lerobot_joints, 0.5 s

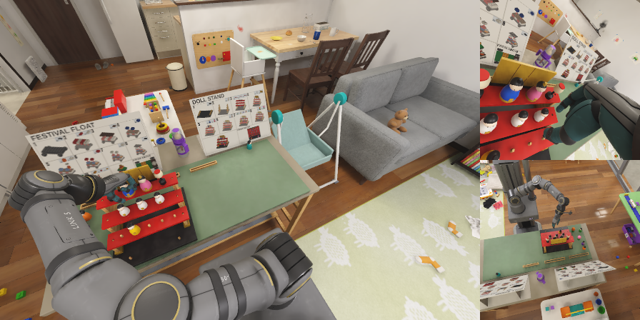R joints -98 61 -85 74 24 83 76, 414 310 254, 3 -1 -100, 64 -77 3, 20, tips 12 17 105, 13 62 105, 5 36 62. Torso joints 508. Base. Camera 10 127 728, 60 -28 -74, -42 -91 0
{"j1.pos": -98.0, "j2.pos": 61.0, "j3.pos": -85.3, "j4.pos": 74.3, "j5.pos": 24.0, "j6.pos": 82.6, "j7.pos": 75.7, "grip.pos": 24, "thumb_x.pos": 12.1, "thumb_y.pos": 17.0, "thumb_z.pos": 104.8, "index_x.pos": 12.7, "index_y.pos": 61.9, "index_z.pos": 105.3, "middle_x.pos": 5.2, "middle_y.pos": 36.4, "middle_z.pos": 61.6, "t1.pos": 507.9, "forward.pos": 0.0, "left.pos": 0.0, "turn_left.pos": 0.0}

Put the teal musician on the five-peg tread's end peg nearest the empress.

{"j1.pos": -100.2, "j2.pos": 48.0, "j3.pos": -91.7, "j4.pos": 96.4, "j5.pos": 17.1, "j6.pos": 58.0, "j7.pos": 52.3, "grip.pos": 24, "thumb_x.pos": 12.3, "thumb_y.pos": 16.6, "thumb_z.pos": 104.8, "index_x.pos": 12.6, "index_y.pos": 62.0, "index_z.pos": 105.1, "middle_x.pos": 5.1, "middle_y.pos": 36.5, "middle_z.pos": 62.2, "t1.pos": 507.8, "forward.pos": 0.0, "left.pos": -0.1, "turn_left.pos": 0.0}
